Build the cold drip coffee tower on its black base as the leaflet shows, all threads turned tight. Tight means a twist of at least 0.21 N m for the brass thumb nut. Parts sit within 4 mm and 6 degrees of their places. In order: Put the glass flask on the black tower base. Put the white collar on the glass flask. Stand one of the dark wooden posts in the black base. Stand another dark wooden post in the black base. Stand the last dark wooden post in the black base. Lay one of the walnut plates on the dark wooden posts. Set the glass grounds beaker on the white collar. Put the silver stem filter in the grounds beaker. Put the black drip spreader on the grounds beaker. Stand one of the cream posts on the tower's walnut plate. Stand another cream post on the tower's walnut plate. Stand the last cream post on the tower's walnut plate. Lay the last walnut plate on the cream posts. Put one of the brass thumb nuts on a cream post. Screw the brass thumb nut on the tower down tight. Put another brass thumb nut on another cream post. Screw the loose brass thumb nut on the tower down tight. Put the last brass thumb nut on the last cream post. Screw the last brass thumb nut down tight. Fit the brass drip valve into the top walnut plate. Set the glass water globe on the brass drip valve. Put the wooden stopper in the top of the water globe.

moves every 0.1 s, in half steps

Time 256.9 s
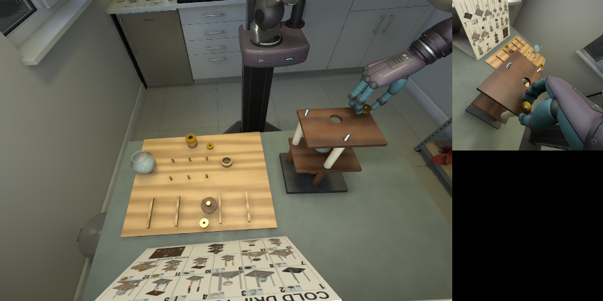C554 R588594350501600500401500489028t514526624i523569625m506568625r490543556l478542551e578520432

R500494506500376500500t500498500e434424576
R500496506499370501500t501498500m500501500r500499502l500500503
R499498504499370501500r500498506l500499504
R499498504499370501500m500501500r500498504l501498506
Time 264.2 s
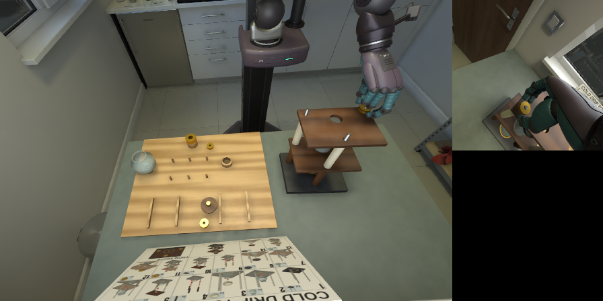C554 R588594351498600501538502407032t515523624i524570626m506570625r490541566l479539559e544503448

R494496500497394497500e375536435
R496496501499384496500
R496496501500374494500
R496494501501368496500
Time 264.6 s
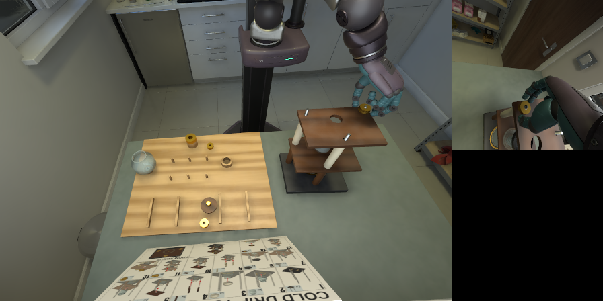C554 R588594351498600500585502447032t515523624i524570626m506570625r490541566l479539559e525509437

R496496501501368496500
R497500500501376496500
R496502501501394496500
R496504501503416497500
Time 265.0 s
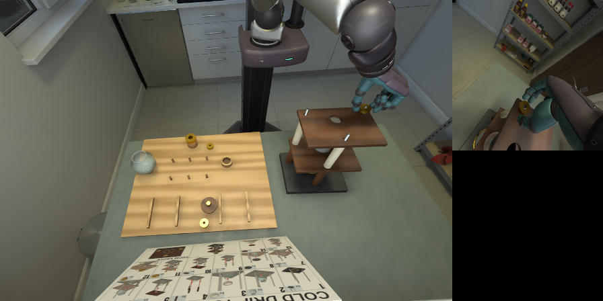C554 R587594351500600499600500510032t515523624i524570626m506570625r490541566l479539559e515524420

R497504503501442499500
R499502501501466499500
R500502503
hold
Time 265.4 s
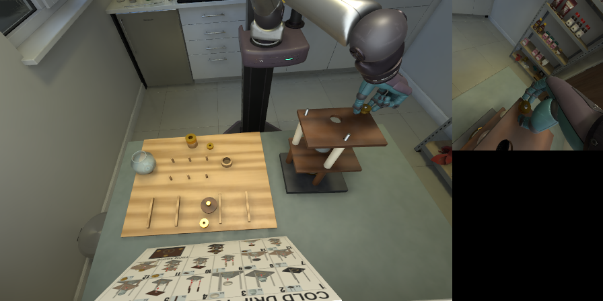C554 R587595351500600500596500529032t515523624i524570626m506570625r490541566l479539559e517531414

hold
hold
R499498501500506500500t500505500i500494500m500495500
R499498501500516500500
R497498503499534501500t500505500i500493500m500495500
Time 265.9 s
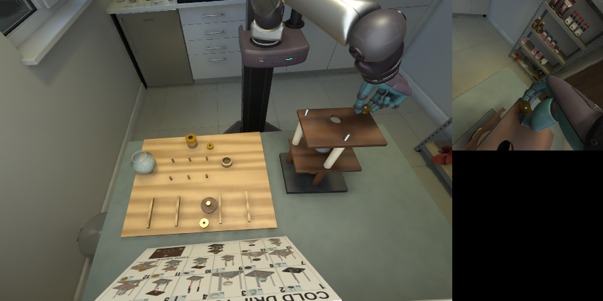C554 R588595350500600500597500525024t515527625i524565626m506566625r490541566l479539559e516531414

R497498503499556501500t500505500i500493500m500495500
R497498503500586500500t501500500i500499499m500495500
R497498503500612500500t501504499i499496499m500498499
R496496501500630500500t502511497i499494498m500496498r500500498l500500498
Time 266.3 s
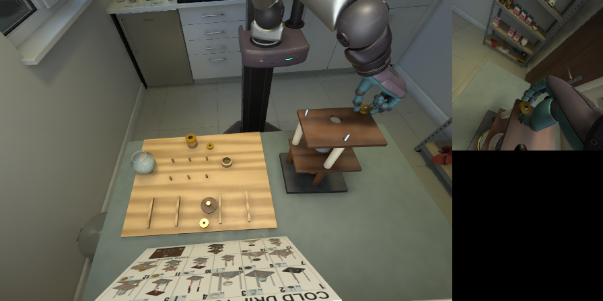C554 R588595351499600501598501480021t514527625i524563626m506564626r490541566l479539559e516521424

R496496501500636500500t502518494i498490497m500493496r500500497
R497494500497630500500t503518495r500500497l500500497
R499494501497622500500t503516495i498490497r500500497
R499492501496614499500r500500497l501501498
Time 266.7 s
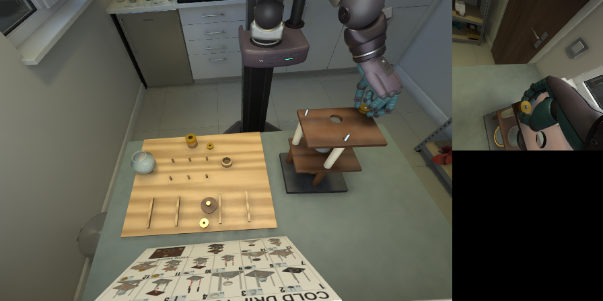C554 R588595351499600501568502426019t514529624i524563626m506564625r490540562l479539556e530507440

R499492501496606499500r500500497l501501498
R499492501496602499500r500500497l500501498
R499494501497604500500
R499494501497608500500r500501497l500500498
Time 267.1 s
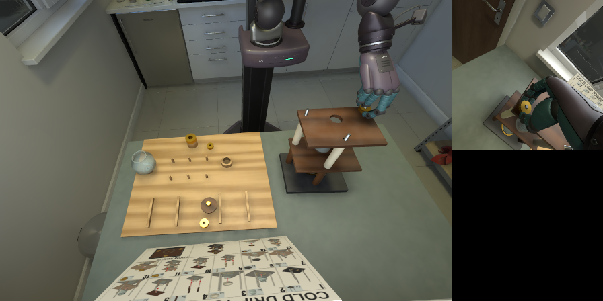C554 R588595351500600501510501400019t514529624i524563626m506564625r490540559l479541554e548502449

R499496501499612501500
R499496501499622501500l500501498
R500496503499630501500
R500498503497638503500r499501499
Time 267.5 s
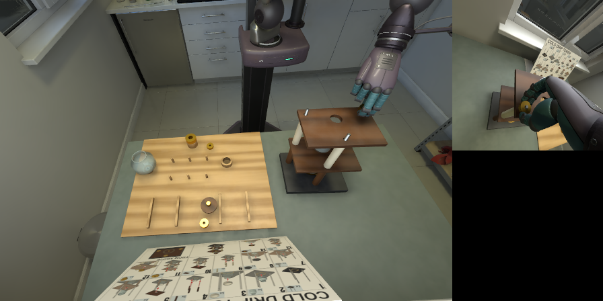C554 R588595351501600501447501415019t514529624i524563626m506564625r490541557l478542551e563505449

R500498503499640504500e594562436
R500498503500642503500
R500498503501640501500
R500498503501630501500
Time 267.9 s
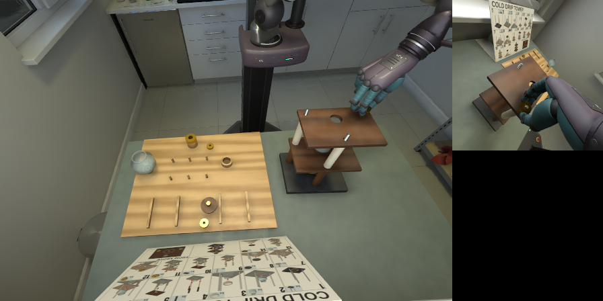C554 R587595351501600499403500476019t513529624i524562626m506564625r490542556l478542551e577515439

R500498503501616501500
R499498501503594500500
R499498501503570500500t505516495m499492497r500501500
R499498501503544500500
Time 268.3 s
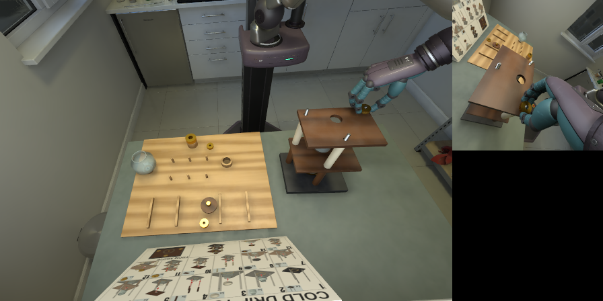C554 R587595350500600499403500525019t513529624i524562626m506564625r490542556l478542551e582526428

hold
R500498503501508499500
hold
hold
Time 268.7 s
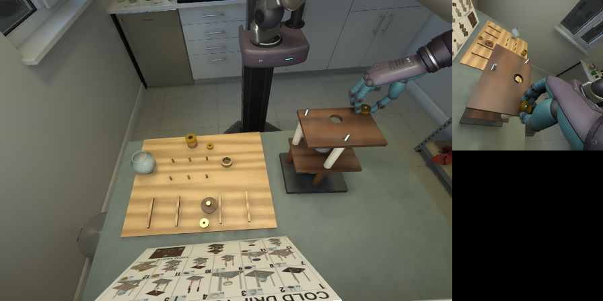C554 R588595351499600499405500532019t514529624i524563626m505564625r490543556l478542551e583529426

R499496501501488499500t504511497i499493498m500494498
R500496503501474499500t501503499i500498499m500498499
R500494503501448499500t500499500i500501500m500501500
R500492503501422499500t500497500i500503500m500503500
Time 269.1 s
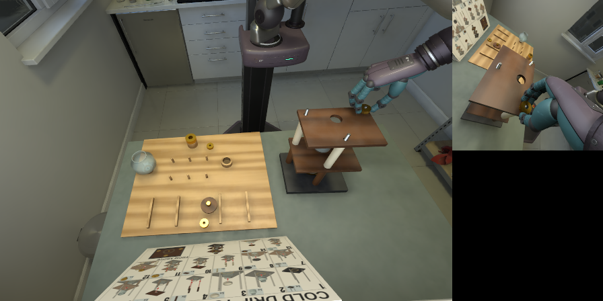C554 R588595350500600499401500516022t514528624i524564626m505566625r490543556l478542551e582526428

R500492503501396499500t500495500i500506500m500505500
R499494504500380500500t500494501i500507500m501505500r500498504l500498504
R500496506500370500500t501497501i500504500m501503500r500499504l500499503
R500498506499366501500r500499507l501498504
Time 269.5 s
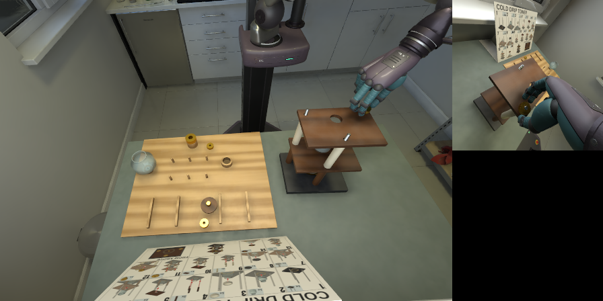C554 R588594350501600500411501454033t514522625i524571626m506571625r490541560l478540554e576514440

R499498504499364501500t501501500r500499505l501498503
R499498504499364501500r500499505l501499503
R497496503499366501500r500500502
R497496503500370500500r500500502l500500502
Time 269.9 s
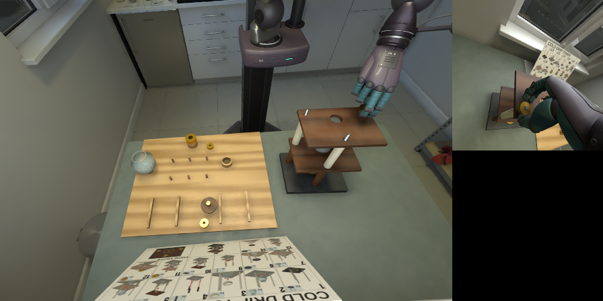C554 R588594350500600501465501406032t515523625i524571626m506571625r490540565l479539558e563505450

R497496503500378500500r500500501
R496496501499388499500
R496496501497394500500
R496496501499398499500e391508461
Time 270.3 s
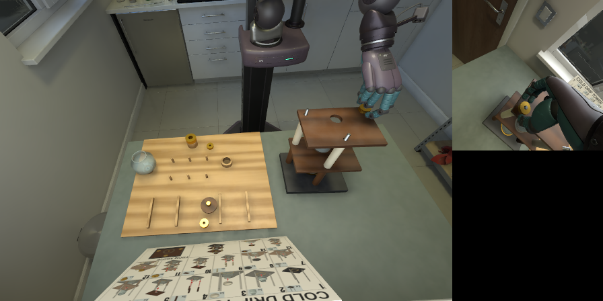C554 R588594351499600501526501403032t515523625i524571626m506571625r490540566l478538559e549502450

R496494501499398499500
R496496499500394497500
R494496500499384496500
R496496501500374494500
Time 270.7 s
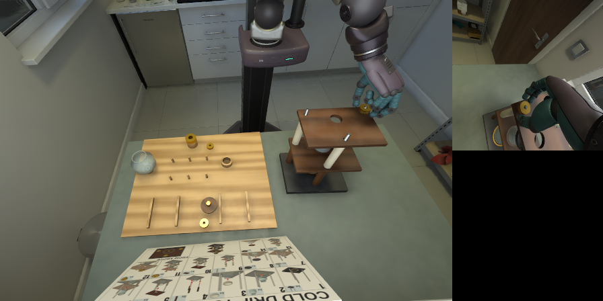C554 R588594351497600501569502428032t515523625i524571626m506571625r490540566l478538559e531506441

R496496501500366494500
R496496501500368494500
R496498501501374496500
R496502501503390497500
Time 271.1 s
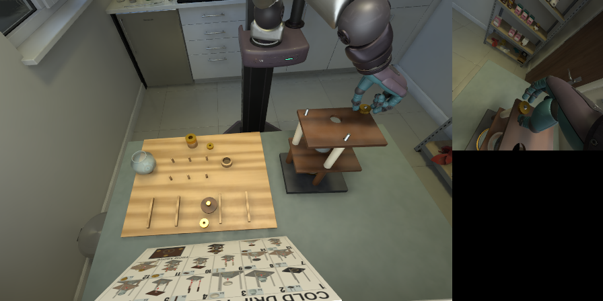C554 R588594351499600499600501498032t515523625i524571626m506571625r490540566l478538559e518520425

R497504503503412497500
R499504501501438499500
R497502503501464499500
hold
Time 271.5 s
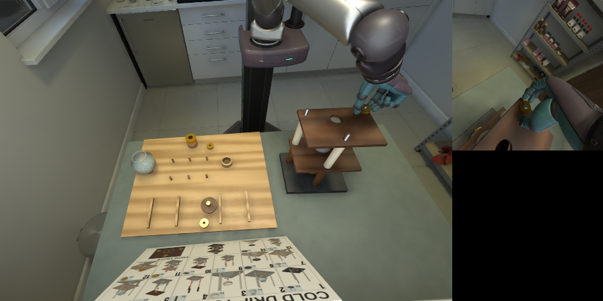C554 R587595351500600500595500532032t515523625i524571626m506571625r490540566l478538559e518530414

hold
hold
hold
R499500501500506500500t500506500i500493500m500495500
R499500501500516500500
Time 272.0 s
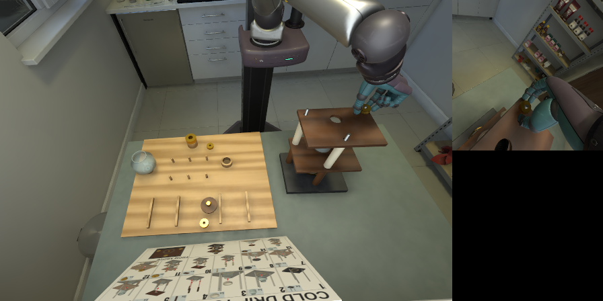C554 R587595351500600500595500533029t515525625i524569626m506570625r490540566l478538559e518530414

R499498501500534500500t500505500i499493500m500495500
R497498503500556500500i499498499m500495500
R497496503500588500500t500500499m500495500
R497496503500616500500t501500500m500498500
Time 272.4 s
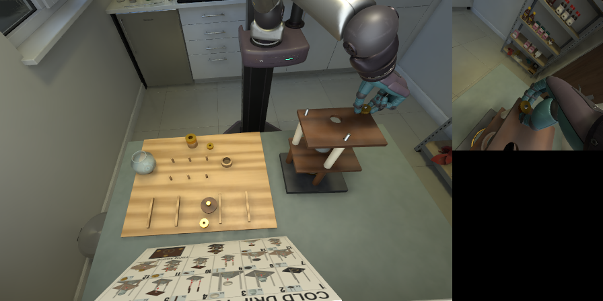C554 R587595351500600500600500507022t514527625i524565626m506564626r490540566l478538559e517525420

R497496503500634500500t502508498i500494499m500498499r500500499
R497496503497640500500t503515496i499492498m500495497r500500497l501501498
R499496501497634500500t503520494i499490497m500492496
R499494501497622500500r500500497l501501497
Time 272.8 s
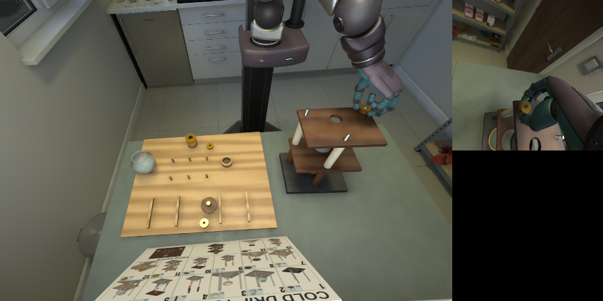C554 R587595351499600501585502447020t514529624i524564625m506564625r490540564l479539558e526509437

R500492500496612499500t503518495r500500497
R500492500496604499500m499493497r500500497l500500498
R500492500496600499500t504518495r500500497l500500498
R500494500497600500500
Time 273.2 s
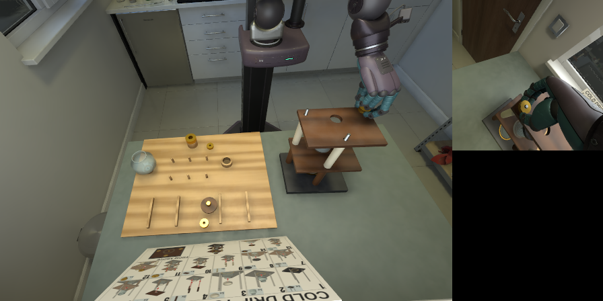C554 R587595351500600501532501405019t513529624i524563625m506563625r490540560l479540555e544503448

R501494501497606500500i498491498r500501497l500501498
R501494501497612500500
R501496501497622503500
R501496501497632503500t505518495i498490497r500501498l500501498
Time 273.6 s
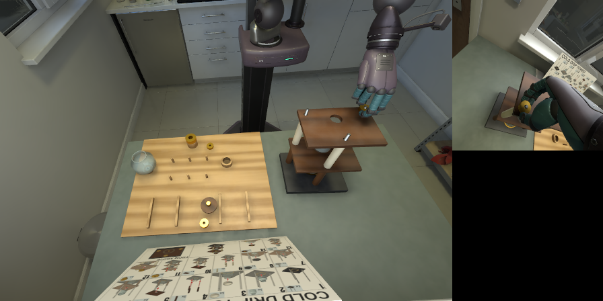C554 R587595351501600501474502403019t513529624i524563626m506563625r490541558l478541553e560504451

R501498501497640503500e599550456
R501498501497644503500
R501498501500646503500r499501499
R500498500500646503500
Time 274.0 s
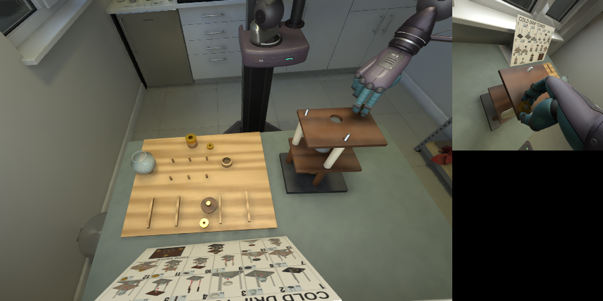C554 R587595351501600500414501448019t513529624i524563626m506563625r490542556l478541551e575512443

R500498500501640501500
R500498500501628501500
R500498500501604501500
R500498500501580501500
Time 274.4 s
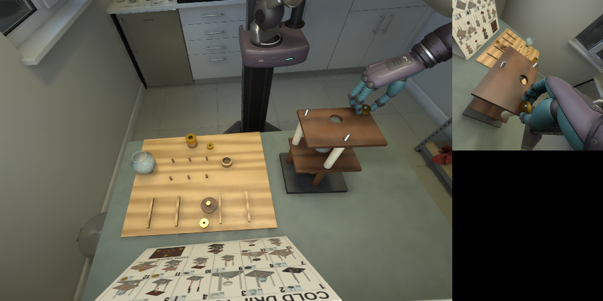C554 R588595351501600499401501510019t513529624i524563626m506563625r490543556l478541551e583526430

R499498501501552501500
R497498500500530500500
hold
hold
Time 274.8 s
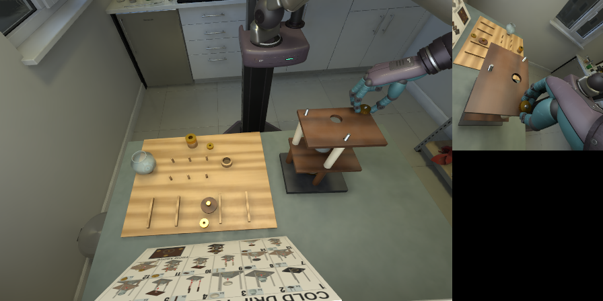C554 R588595351500600500408500539019t513529624i524563626m506563625r490543556l478541551e584531425

hold
hold
R499496501500488500500t505512497i499493498m500495498
R499496501500474500500t501503500i500498500m500499500
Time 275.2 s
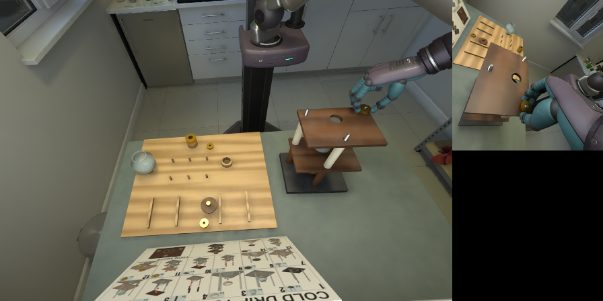C554 R588595351500600500407500538019t513529624i524564626m506564625r490543556l478541551e584531425

R499494501500446500500t500498500i500502500m500502500
R499492501500422500500t500497500i500503500m500504500
R500492503500396500500t500495500i500507500m500506500r500500501l500500501
R500492506500376500500t501495500i500506500m500506500r500500503l500499504
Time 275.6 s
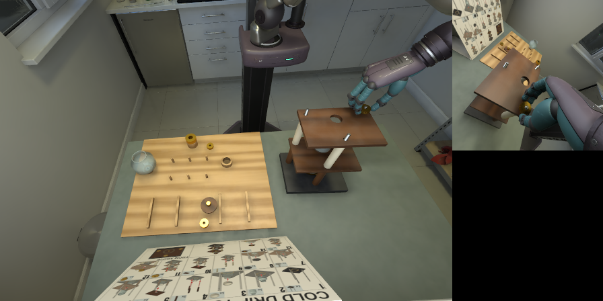C554 R588594350501600500400501497029t513525625i524569626m506569625r490542557l478541551e583523432

R500494506500364500500t501497500i500503500m500503500r500499503l500499503
R500496506499358501500t502499500i500500499r500498507l501498505
R499496504499358501500l501500503
R500496503499358501500r500500504l500501503
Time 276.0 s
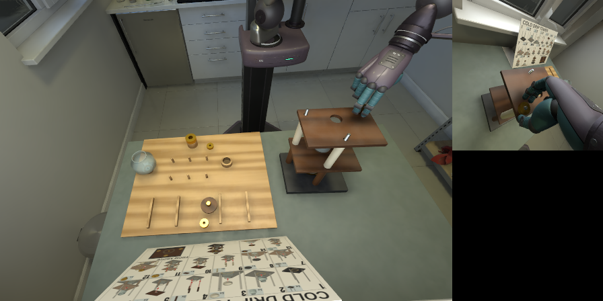C554 R588594350501600501430501429033t515523625i524570625m506571625r490540564l478540557e572510446

R500496503499362501500t500501500r500500502l500500502
R499496501499368501500r500500502
R497496503497378500500
R497494503499388499500l501500501
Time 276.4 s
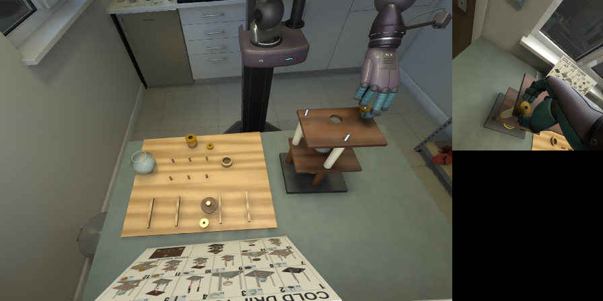C554 R588594351499600501494501400032t515523625i524570625m506571625r490540566l478540559e558503451

R496494501499396499500l501500501
R497494500499400499500
R496494499497400497500l500499501e389512452
R497496500497396497500
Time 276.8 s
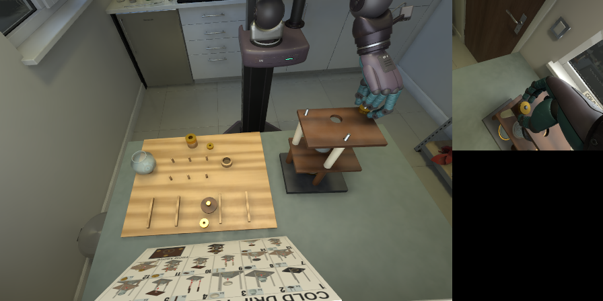C554 R588594351498600501547502412032t515523625i524570625m506571625r490541566l479539560e543503447

R496496501500386497500
R496496501500374497500
R496496501501364496500
R496496501500360494500
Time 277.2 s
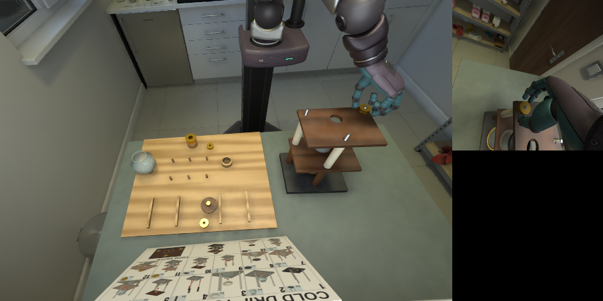C554 R588594351498600500592502460032t515524625i524570625m506571625r490541566l478539560e525510434

R496498501500366494500
R496500501501380496500
R496502501503402497500
R497504503501426499500
